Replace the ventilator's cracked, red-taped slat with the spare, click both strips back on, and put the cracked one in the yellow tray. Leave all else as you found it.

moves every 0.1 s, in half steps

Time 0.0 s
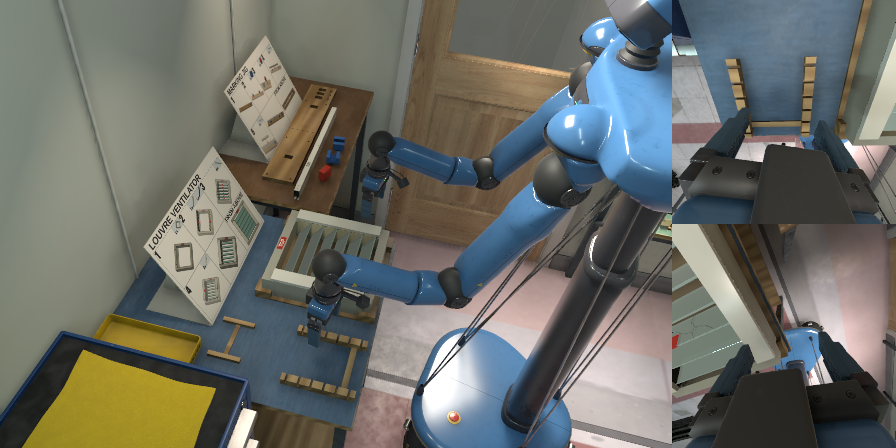C545 R545796566500600500544500590094e623757564 L510797453500600500544500590094e586762461

L500500500500500500460
L502498498500494502460
L504496496498486506460
L506496494499476508500
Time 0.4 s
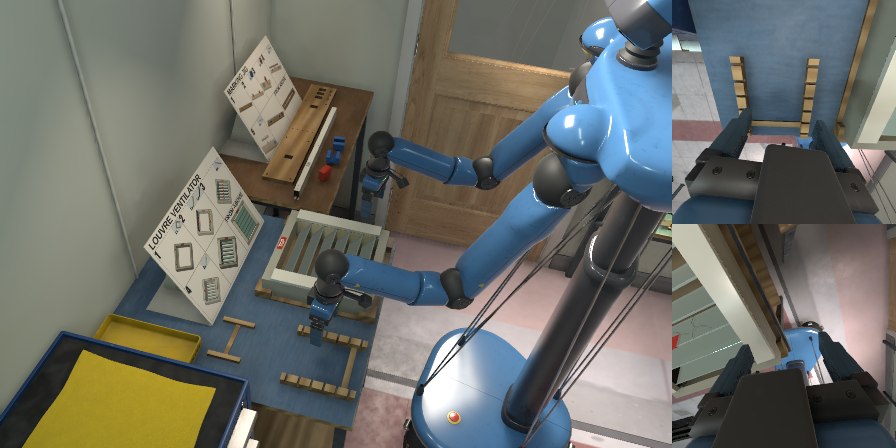C545 R545797566500600500544500590094e623757564 L510796452497600499537502593080e587763461

L507496489499470510460
L507494487497466512460
L507494489497464512464
L507494489497464512500
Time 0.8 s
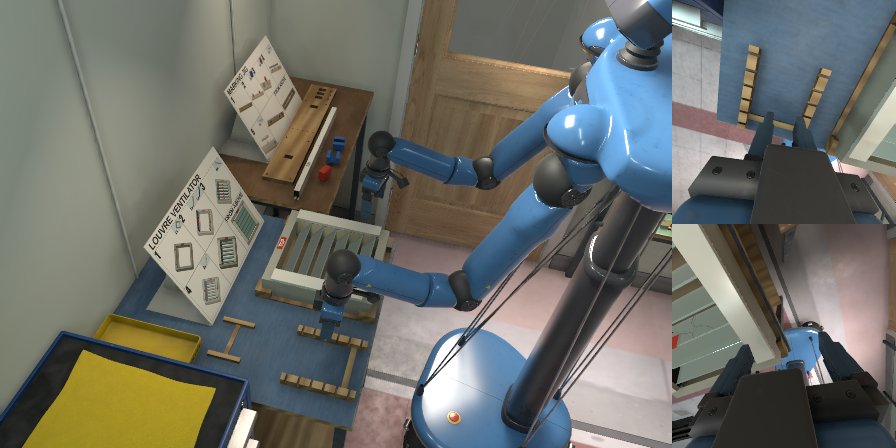C545 R545797566500600500544500590094e623757564 L512795450489599496511506599023e592765462

L507494487497466512500
L507494487497466512500
L507494487497466512500
L507494487499466512500
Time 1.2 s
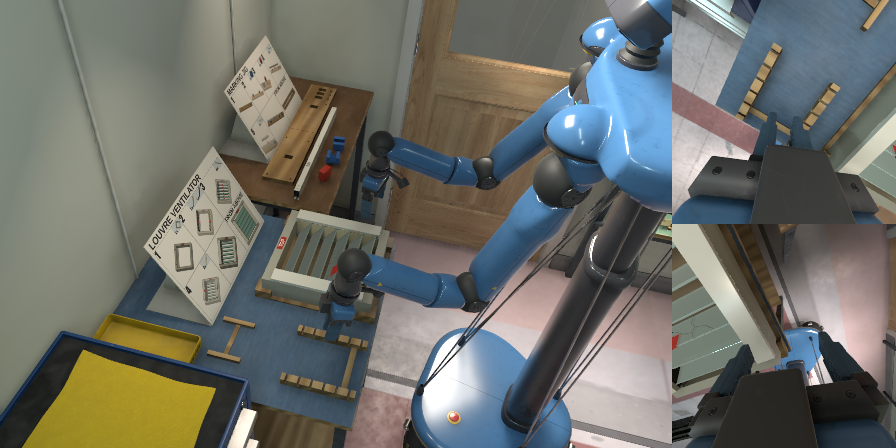C545 R545797566500600500544500590094e623757564 L513794447481598489484508598022e597767462

L507494487499464512500
L509494487497464512500
L509492487497466512500
L509492487497466512500
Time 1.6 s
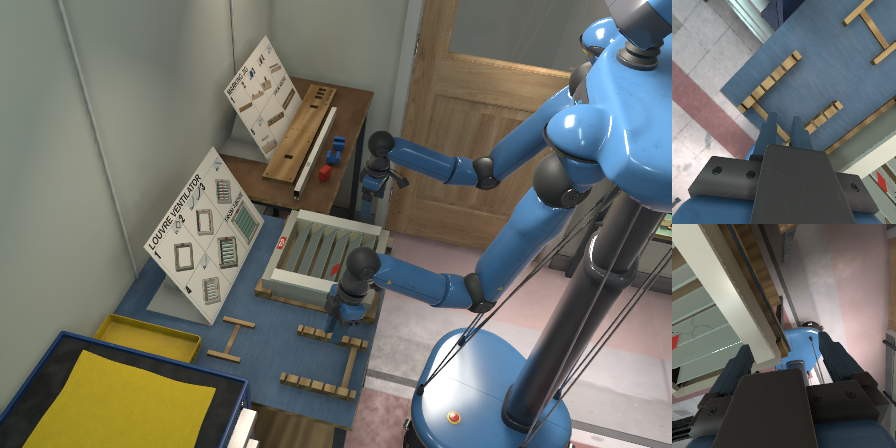C545 R545797566500600500544500590094e623757564 L515792444476595482457506590022e602768463

L507494487497464510500
L507494487497466512500
L509494487497466512500
L511494487497464512500
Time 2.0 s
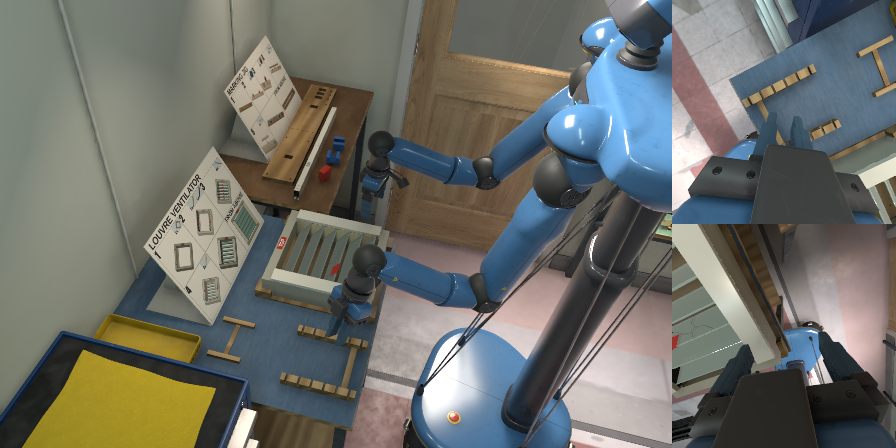C545 R545797566500600500544500590094e623757564 L517791441474593473434503575022e605769464

L509492487497464512500
L509494487499466512500
L511494487499466512500
L511494487497466512500
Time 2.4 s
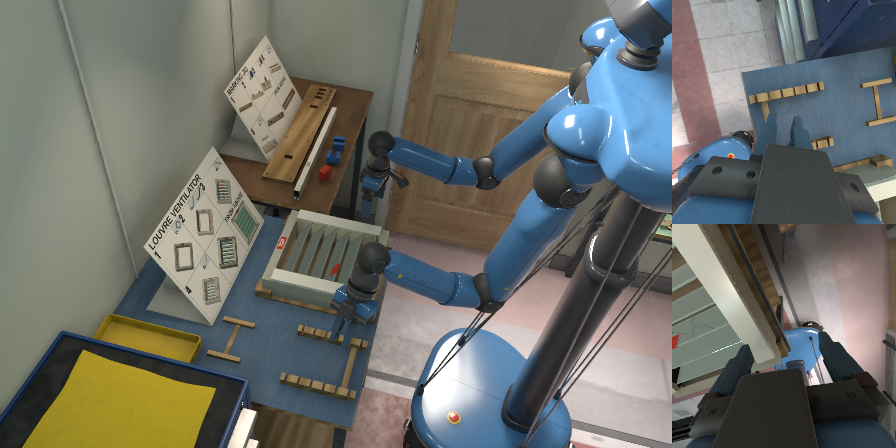C545 R545797566500600500544500590094e623757564 L519790438473590464416497555022e607769464

L511492487497466512500
L511492485497464510500
L511494487497464510500
L511494487497466512500
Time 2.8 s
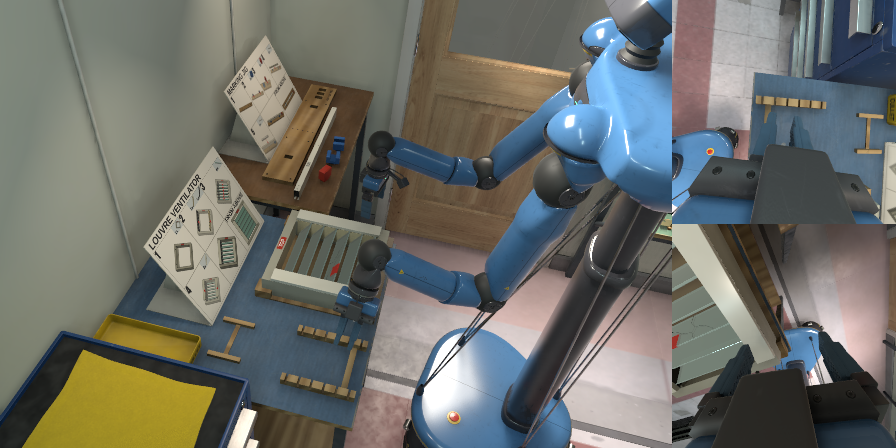C545 R545797566500600500544500590094e623757564 L521788435477586455405490530022e608769465

L511494487497466512500
L509494489499470510500
L507496491499478508500
L506498496498488504500
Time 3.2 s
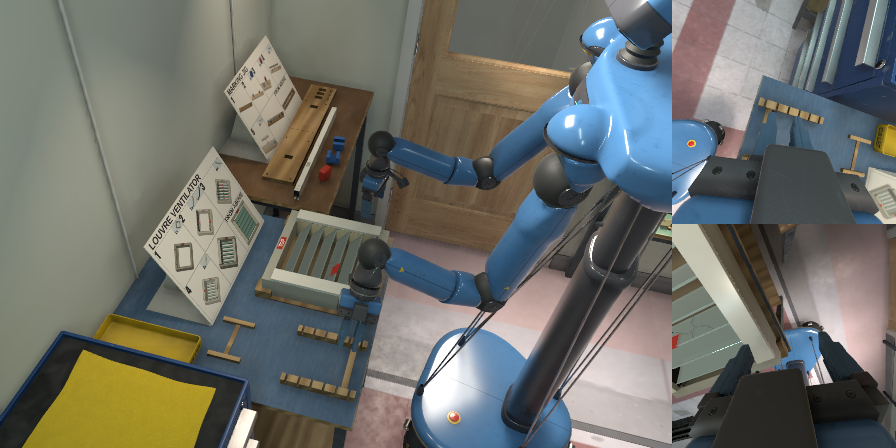C545 R545797566500600500544500590094e623757564 L523787433480584450402483511022e609769465

hold
L500498500500498500500
hold
hold
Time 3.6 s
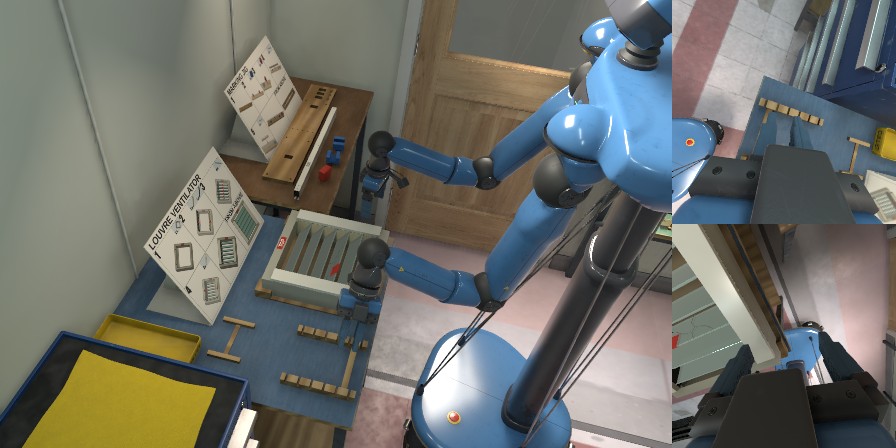C545 R545797566500600500544500590094e623757564 L523787433480584449402483510022e608769465

B501497500
B503491499
B506482497
B508473496
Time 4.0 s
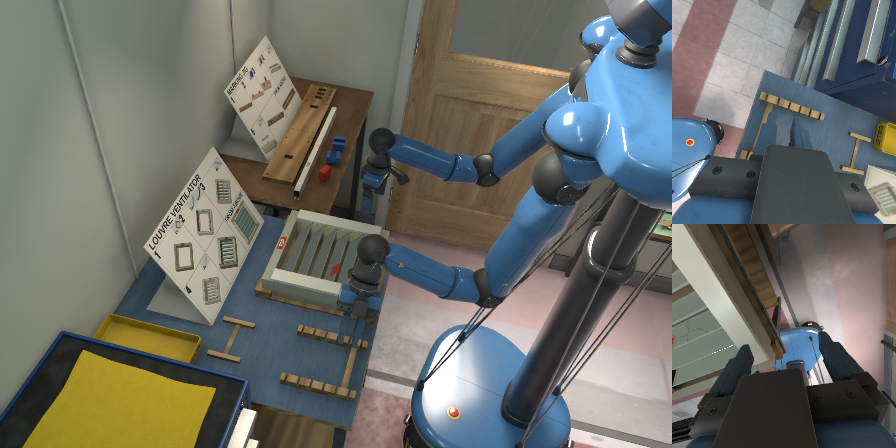C545 R546796571500600501544499590094e624757568 L524788439480584450402483510022e609769469

B511464495
R503500508 B513456494
B515450493
B517445493
